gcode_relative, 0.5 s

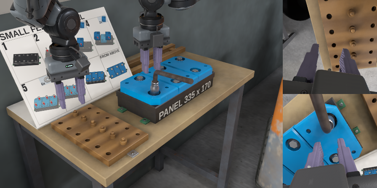R 150 64 138, 0 1 -100, 40 91 1, 28. L 205 316 112, 0 0 -100, -34 -94 0, 40. Base. Camera -400 700 511, 60 -64 -48, -74 -68 -1

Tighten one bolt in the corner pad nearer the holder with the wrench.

T1 G91 G1 X-62.3 Y-25.3 Z5.5 A0.0 B0.0 C0.0 S0.1
